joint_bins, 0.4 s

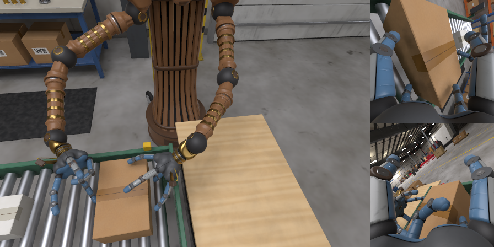R joints 63 78 -102 66 20 33 -127, 952 -460 252, 83 56 0, 6 -8 -99, 195, tips 0 -110 179, 110 0 179, 0 140 161, 26 0 114. L joints -4 69 -59 41 92 -49 147, 925 -275 161, 25 -79 -56, 42 -44 80, 195, tips 0 110 179, 110 0 179, 0 -110 179, -110 0 179. Torso joints 269. Camera 1231 -196 958, -59 14 -79, 16 99 5

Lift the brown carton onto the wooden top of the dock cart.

126 122 136 144 127 113 128 255 128 128 128 128 128 128 127 127 128 128 128 128 115 131 132 113 129 131 123 255 128 128 128 128 128 128 128 128 128 128 128 128 128
